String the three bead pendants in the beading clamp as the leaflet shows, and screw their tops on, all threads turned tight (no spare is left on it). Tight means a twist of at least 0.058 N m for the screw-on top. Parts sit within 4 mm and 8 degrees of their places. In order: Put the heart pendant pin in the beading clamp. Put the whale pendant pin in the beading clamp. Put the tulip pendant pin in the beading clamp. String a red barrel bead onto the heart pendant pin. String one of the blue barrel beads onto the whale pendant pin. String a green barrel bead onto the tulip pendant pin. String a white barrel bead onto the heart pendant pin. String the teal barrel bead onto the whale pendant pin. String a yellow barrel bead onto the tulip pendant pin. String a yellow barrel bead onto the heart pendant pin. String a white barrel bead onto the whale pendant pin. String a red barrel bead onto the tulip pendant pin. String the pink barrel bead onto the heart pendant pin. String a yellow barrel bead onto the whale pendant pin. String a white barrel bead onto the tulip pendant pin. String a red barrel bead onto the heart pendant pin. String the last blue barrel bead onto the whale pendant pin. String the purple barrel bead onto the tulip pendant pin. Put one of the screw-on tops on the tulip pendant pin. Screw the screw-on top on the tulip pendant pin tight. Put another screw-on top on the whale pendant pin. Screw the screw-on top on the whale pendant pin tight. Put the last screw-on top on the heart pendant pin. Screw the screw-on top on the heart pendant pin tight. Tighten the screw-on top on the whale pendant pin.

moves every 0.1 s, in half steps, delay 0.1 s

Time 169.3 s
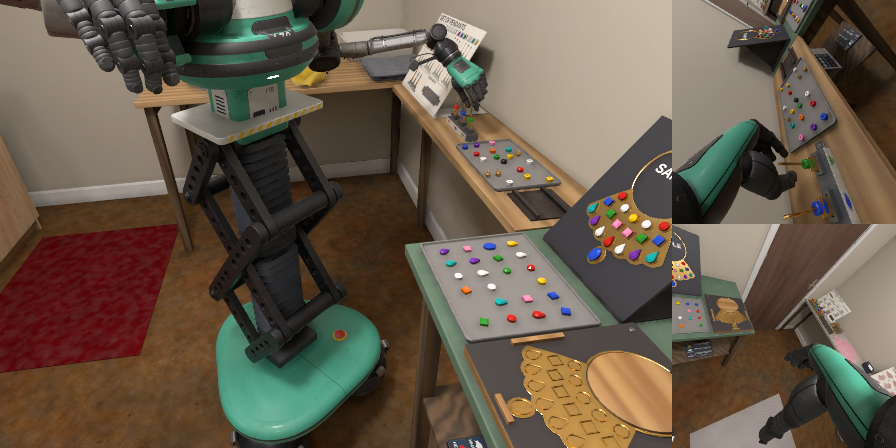C533 R451523357500600500573500431096t515488623i521606624m504606625r487607622l472604602e359501405 L596603566541590511465504594013t515472624i515434626m506455578r490460572l479461560e489566577

L515438471m500502497r500500495
L530468443m500501498r500500498e530490511
L544496419m500500498r500500498e544496504
L550516409e551504498
L549524407
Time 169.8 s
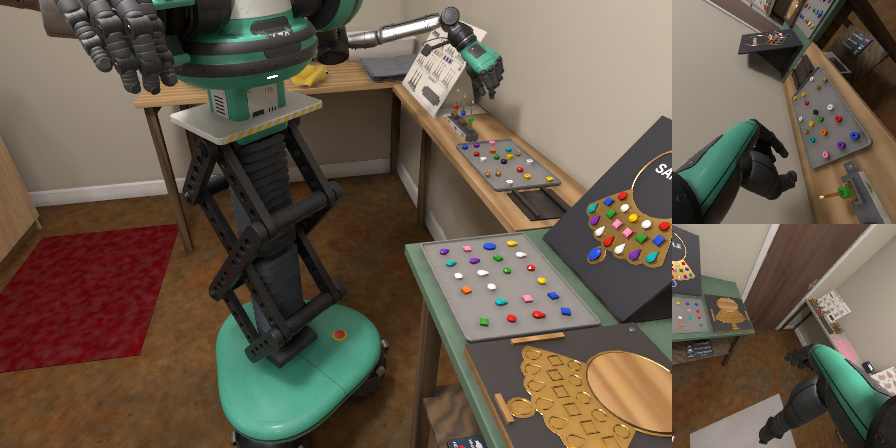C533 R451523357500600500573500431096t515488623i521606624m504606625r487607622l472604602e358501405 L605596550541591511465504594012t515472624i515435626m506456574r490460566l479461560e498564579

L548528408499498498500
L548528408
L548530408
L547530411
L541536422
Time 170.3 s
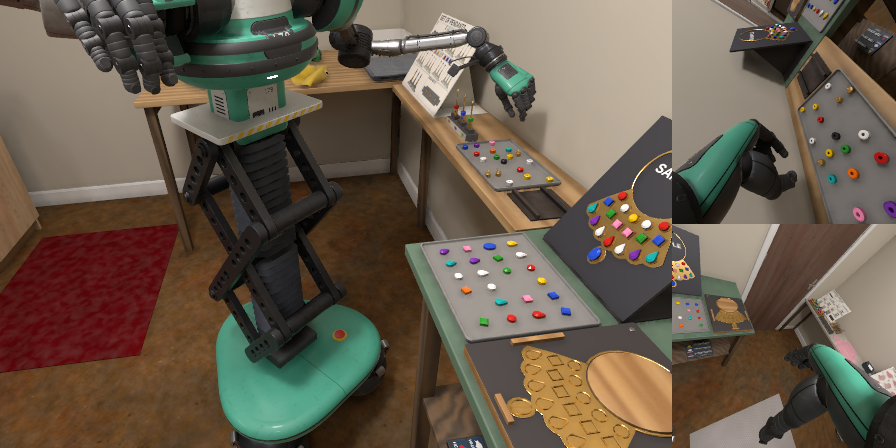C533 R451523357500600500573500431096t515488623i521606624m504606625r487607622l472604602e358501405 L618604525540591512464504593012t515472624i515435626m506456574r490460566l479461560e515566574

L533546437
L521556460
L510562478
L502556490
L500544497
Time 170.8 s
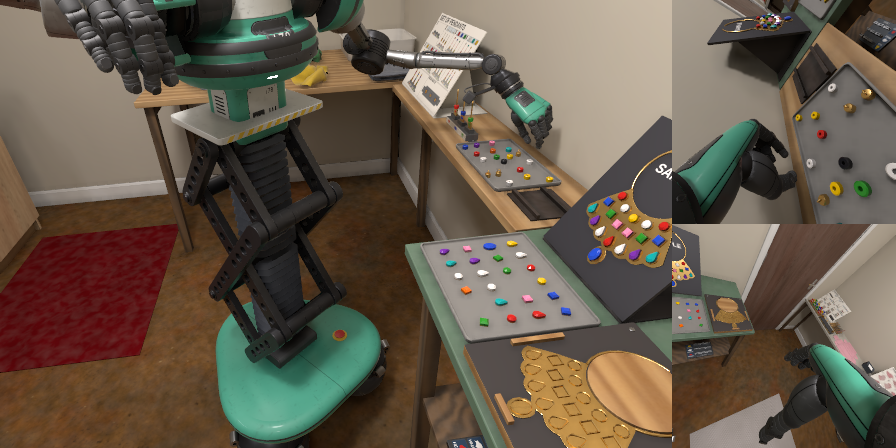C533 R451523357500600500573500431096t515488623i521606624m504606625r487607622l472604602e358501405 L624618515541591512464504593012t515472624i515435626m506456574r490460566l479461560e522569568

L500526500
L500512500
hold
hold
hold
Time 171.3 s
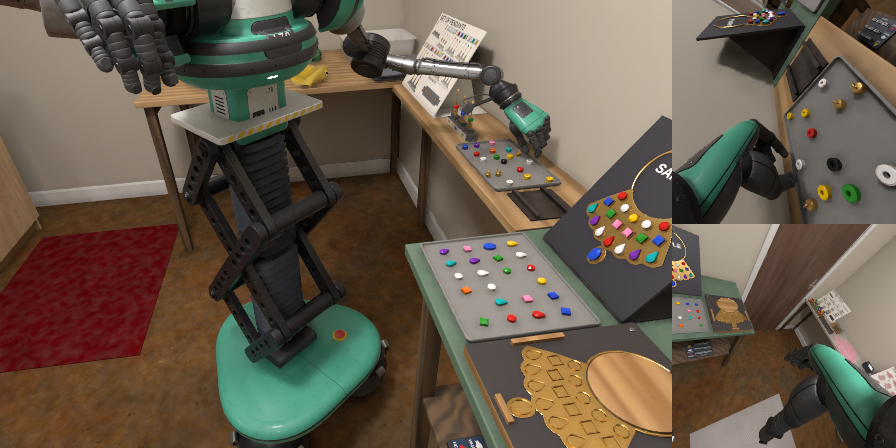C533 R451523357500600500573500431096t515488623i521606624m504606625r487607622l472604602e358501405 L624622515541590511464504593012t515472624i515435626m506456574r490460566l479461560e522570567

hold
hold
L500502500
L500506500
L500510500
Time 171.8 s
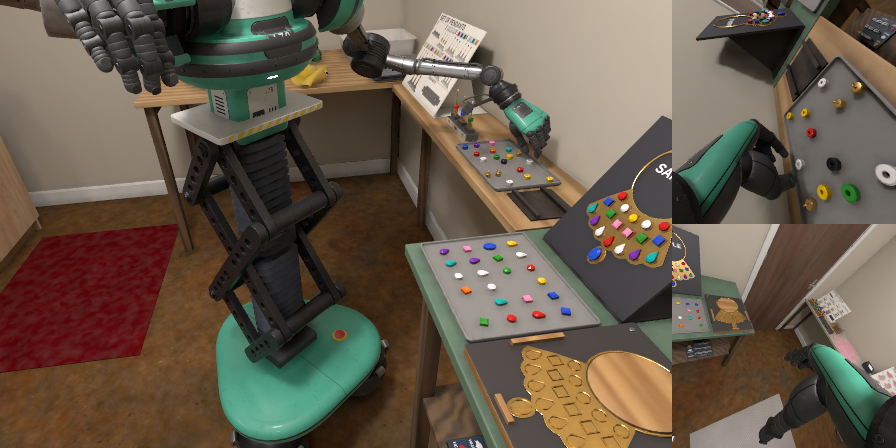C533 R451523357500600500573500431096t515488623i521606624m504606625r487607622l472604602e359501405 L624623515541590511464504593012t515472624i515435626m506456574r490460566l479461560e522570567

L500510500
L500510500
L498510501
L498512501
L498512501
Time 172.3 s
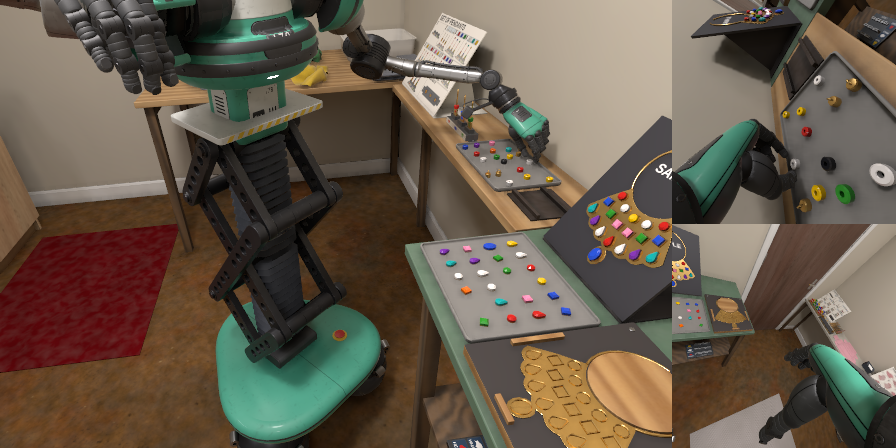C533 R451523357500600500573500431096t515488623i521606624m504606625r487607622l472604602e359501405 L624626515541590511464504593012t515472624i515435626m506456574r490460566l479461560e522571566

L500510500
L500508500
L500506500
L500508500
L500500500
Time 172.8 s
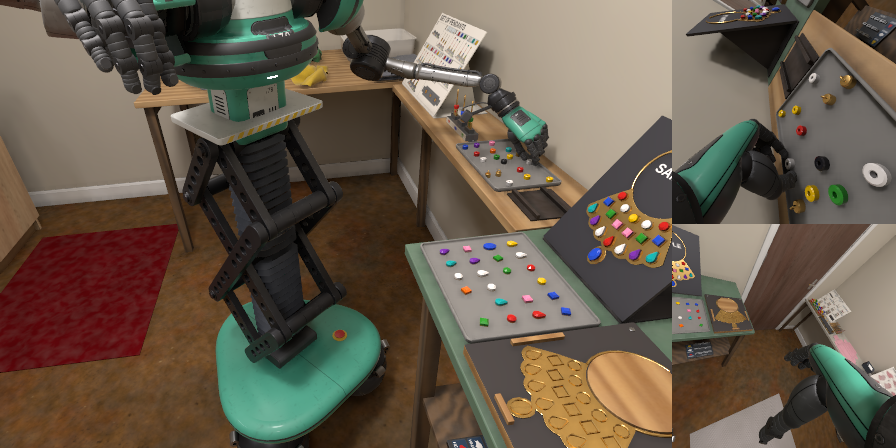C533 R451523357500600500573500431096t515488623i521606624m504606625r487607622l472604602e359501405 L624628515541590511464505593012t515473624i515435626m506456574r490460566l479461560e522572566

Lt500499501
hold
hold
hold
L500500500t501500500
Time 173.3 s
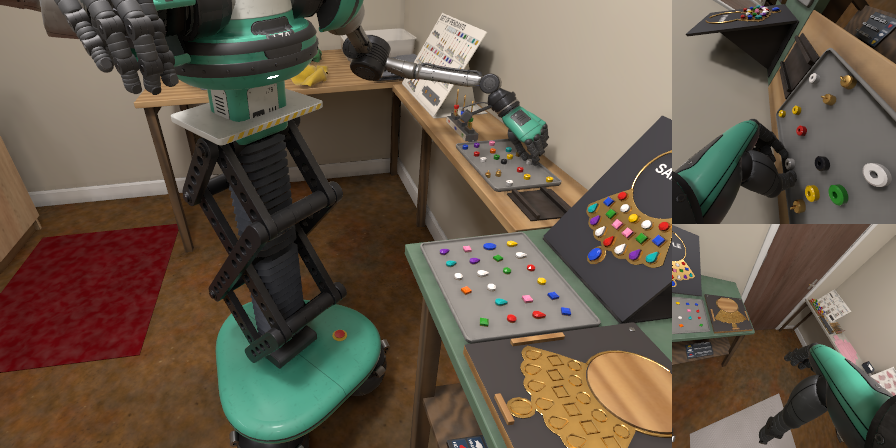C533 R451523357500600500573500431096t515488623i521606624m504606625r487607622l472604602e359501405 L624628515541590512464504593011t514472625i515435626m506456574r490460566l479461560e522572566

hold
L502500499
L503502497t501495500i501505500
Lt501493500i501507500
Li501507500
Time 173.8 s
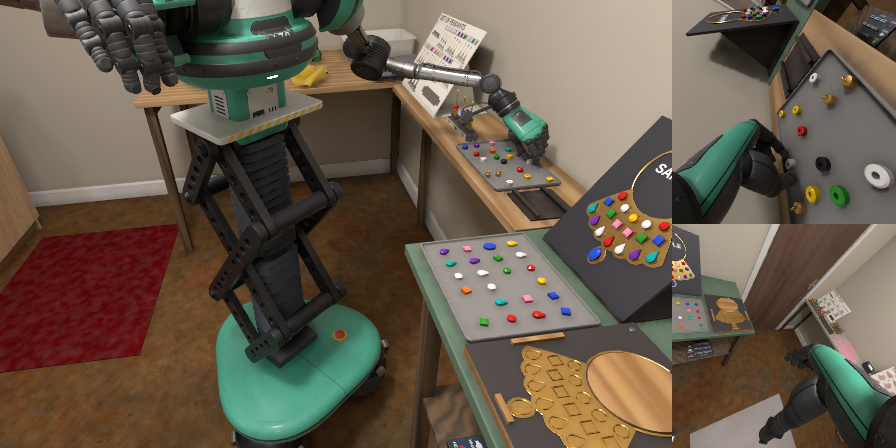C533 R451523357500600500573500431096t515488623i521606624m504606625r487607622l472604602e359501405 L624628515541590512464504593007t514469625i516438626m506456574r490460566l479461560e522572566

Lt501493499i501507499
Lt501495499i501505499
Lt501494498i501505498m500500498r500500498l500500498
Lm500500497r500500497
Lm500500497l501500497
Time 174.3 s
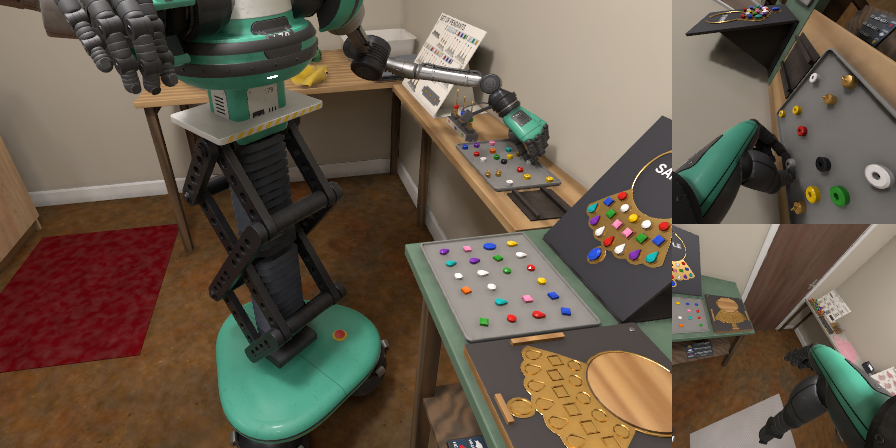C533 R451523357500600500573500431096t515488623i521606624m504606625r487607622l472604602e359501405 L624628515541590512464504593004t514468625i516441626m506456572r490460564l478461558e522572566

Lm500500497r500499498
hold
L500498500
L500486500
L500474500
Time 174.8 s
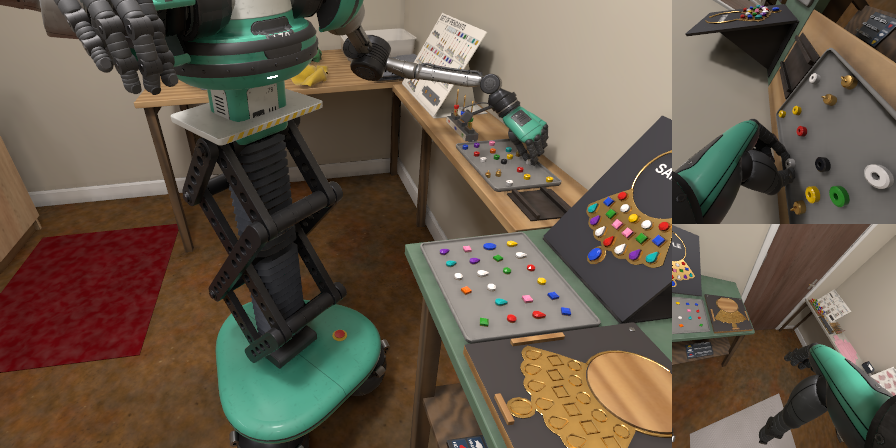C533 R451523357500600500573500431096t515488623i521606624m504606625r487607622l472604602e358501405 L624627515541591511464504593004t514467625i516441626m506456570r490459563l479461557e522571566

L500470500r500500499l500499499
L500474500
L500484500
hold
hold
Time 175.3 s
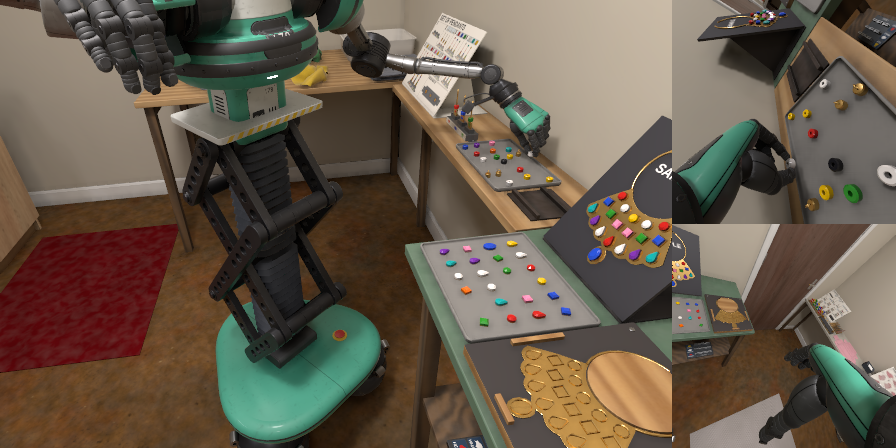C533 R451523357500600500573500431096t515488623i521606624m504606625r487607622l472604602e358501405 L624622515541590511464504593004t514467625i516441626m506456570r490459562l479460556e522570568

L500498503
L494490518
L485478537
L476466561
L470456579
